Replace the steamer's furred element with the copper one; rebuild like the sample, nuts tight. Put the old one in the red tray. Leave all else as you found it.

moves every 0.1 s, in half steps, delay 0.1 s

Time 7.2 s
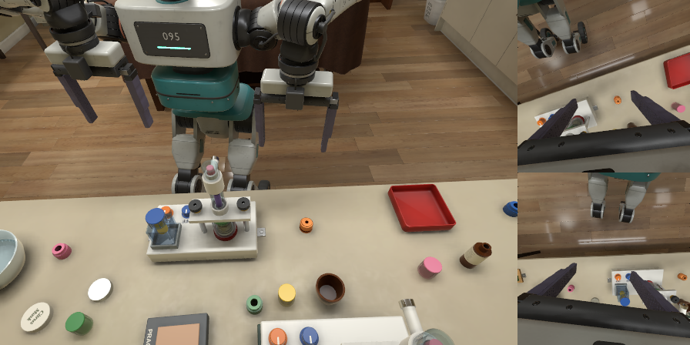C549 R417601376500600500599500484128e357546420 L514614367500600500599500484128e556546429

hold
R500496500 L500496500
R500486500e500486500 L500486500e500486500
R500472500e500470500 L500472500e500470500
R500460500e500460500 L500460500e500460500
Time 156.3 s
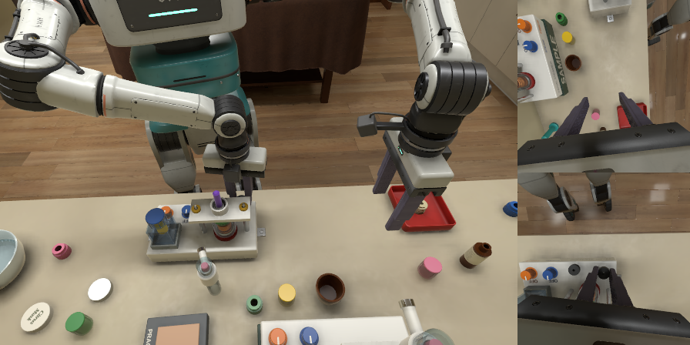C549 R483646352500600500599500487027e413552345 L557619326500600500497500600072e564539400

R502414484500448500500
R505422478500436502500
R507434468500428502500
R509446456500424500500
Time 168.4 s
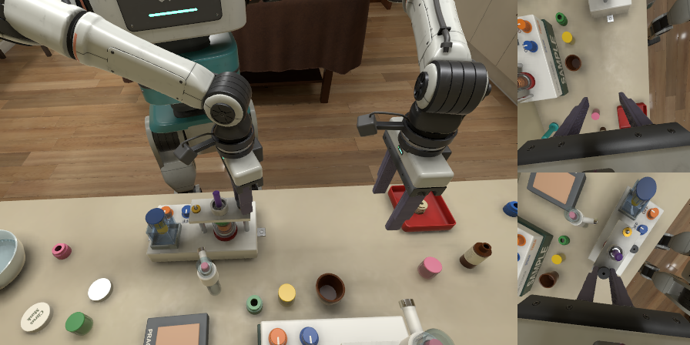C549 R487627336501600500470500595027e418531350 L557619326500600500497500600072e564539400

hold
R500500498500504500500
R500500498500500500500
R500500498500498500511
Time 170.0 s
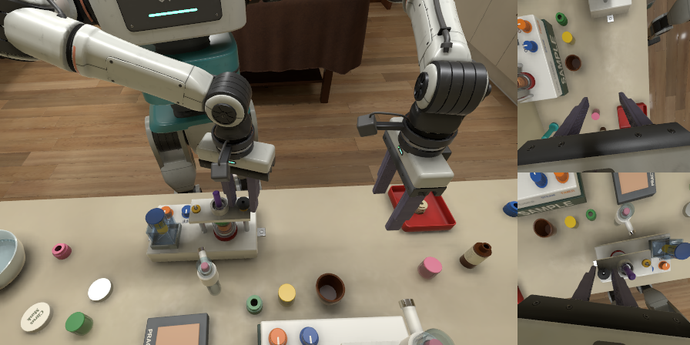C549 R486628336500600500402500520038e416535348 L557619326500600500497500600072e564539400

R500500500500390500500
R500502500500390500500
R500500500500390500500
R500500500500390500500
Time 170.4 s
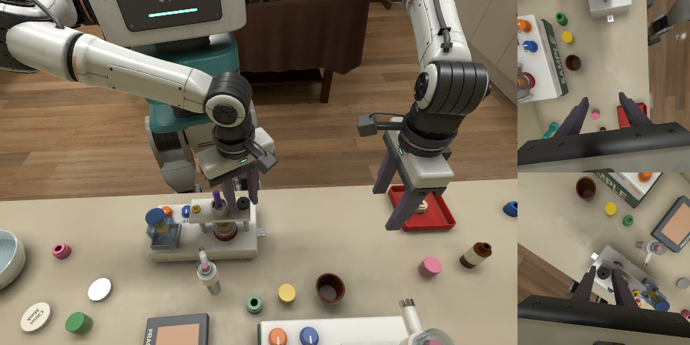C549 R486628336500600500419500441038e415539347 L557619326500600500497500600072e564539400

R500500500500390500500e496506498
R500500500500390500500
R500500500500390500500
R500500500500390500500
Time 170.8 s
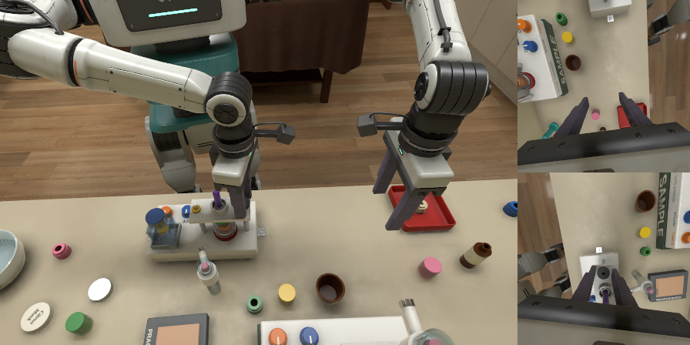C549 R486627336500600500490500401038e415541347 L557619326500600500497500600072e564539400

R500500500500390500500
R500500500500390500500
R500502500500390500500
R500500500500390500500
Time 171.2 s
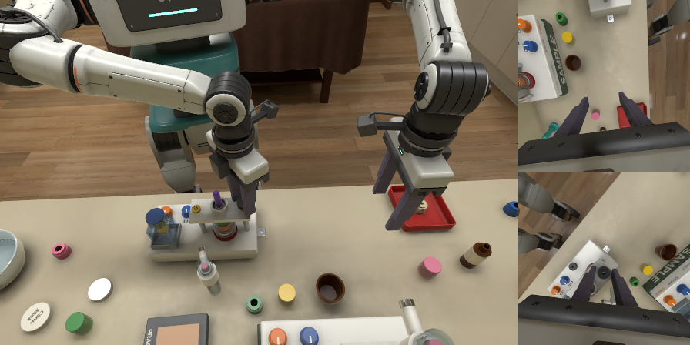C549 R486628336500600500567500426038e414544346 L557619326500600500497500600072e564539400

R500500500500390500500
R500500500500390500500
R500500500500390502500
R500500500500390502500e504500500
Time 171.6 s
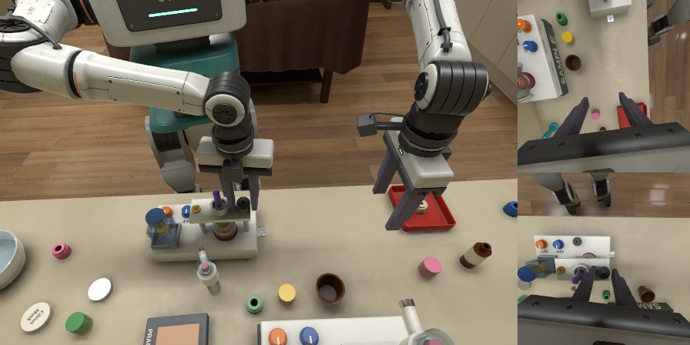C549 R486627336500600500600500500038e413546345 L557619326500600500497500600072e564539400

R500500500500390500500
R500500500500390500500
R500500500500390500500
R502500500500398500500
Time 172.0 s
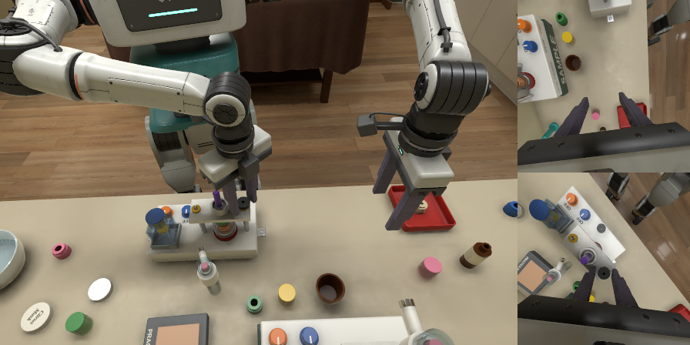C549 R486628336500600500567500574038e413547345 L557619326500600500497500600072e564539400

R500500500500438500500
R500500500500478500500
hold
hold
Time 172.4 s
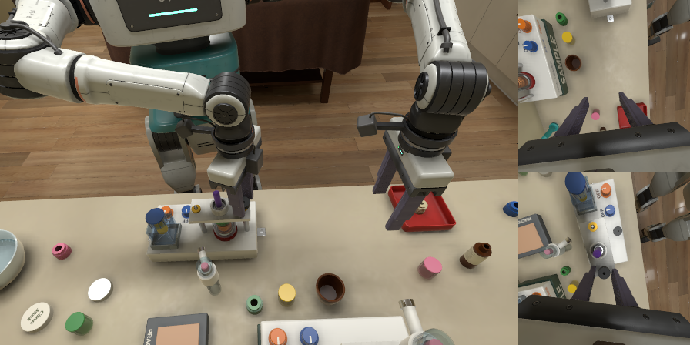C549 R486627336500600500534500594038e413548345 L557619326500600500497500600072e564539400

R500500500500500500483
hold
hold
hold
hold
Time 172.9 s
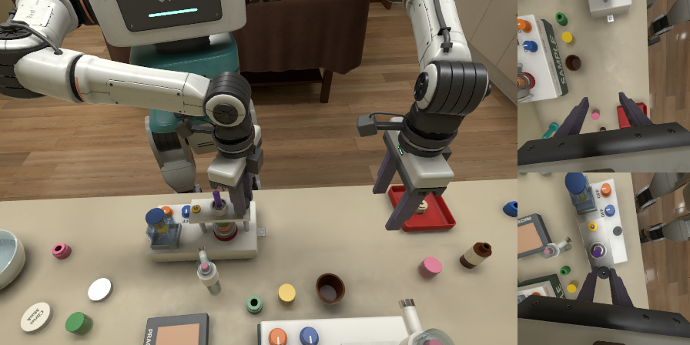C549 R487627336500600500534500594027e413548345 L557619326500600500497500600072e564539400

hold
R498500498500508500500
R498500498500544500490
R498500498500582502500
R500500498500602502500
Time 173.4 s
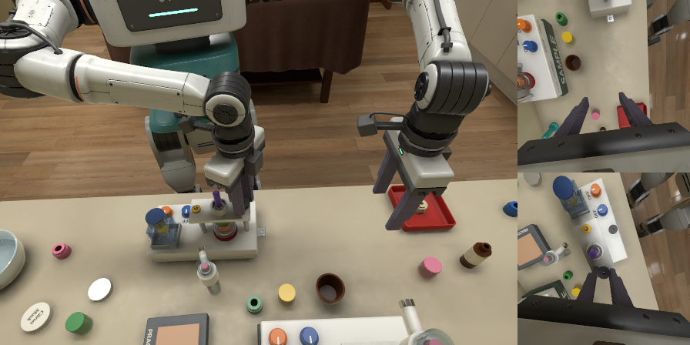C549 R487627336500600500554500584027e413548345 L557619326500600500497500600072e564539400

R500500500500608500500
R500500500500610500500e502486502
R500500500500610500500
R500500500500610500500
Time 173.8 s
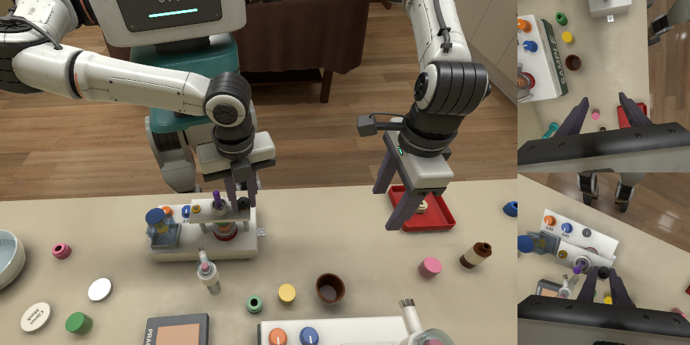C549 R486627336500600500598500518027e413546345 L557619326500600500497500600072e564539400

R500500500500610500500
R500500500500610500500
R500500500500610500500
R500500500500610500500
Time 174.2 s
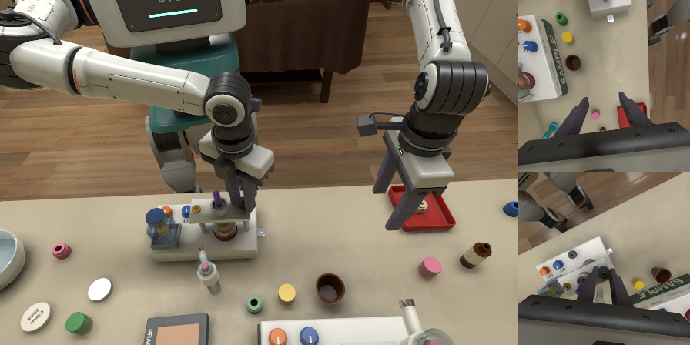C549 R486627336500600500579500439027e413545346 L557619326500600500497500600072e564539400

R502500500500610500500
R502500498500610500500
R502500498500610500500
R502500498500610500500e506484504
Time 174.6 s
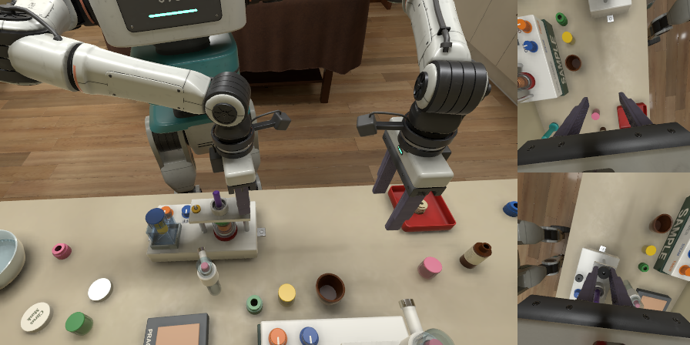C549 R486628336500600500509500400027e414543346 L557619326500600500497500600072e564539400

R502500498500610500500
R502500498500610500500
R502500498500610500500
R502500498500610500500
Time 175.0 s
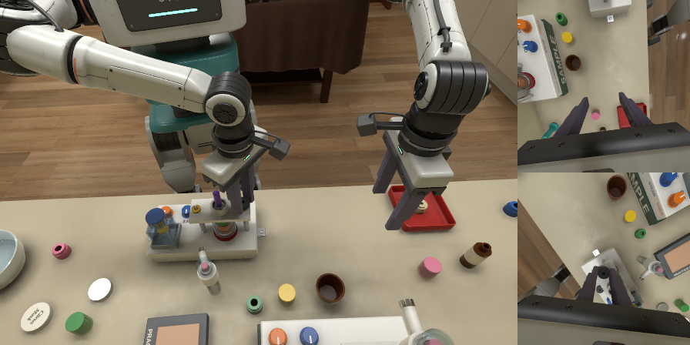C549 R486628336500600500432500427027e415540347 L557619326500600500497500600072e564539400

R502500498500610500500
R500500496500612500500
R500500496500612500500e506480506
R500500496500610500500
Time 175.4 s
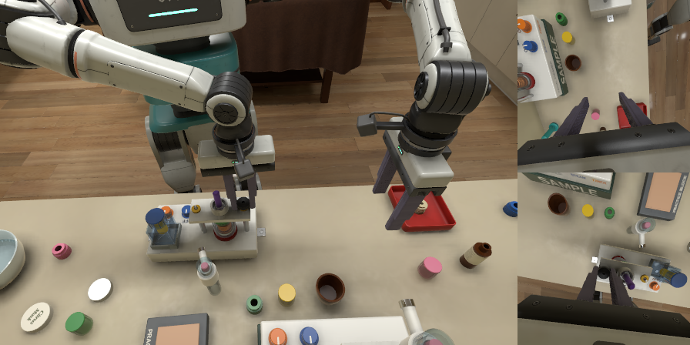C549 R486628336500600500400500501027e416538348 L557619326500600500497500600072e564539400

R500500496500610500500
R500500496500610500500
R500500496498610500500
R500500498498610500500
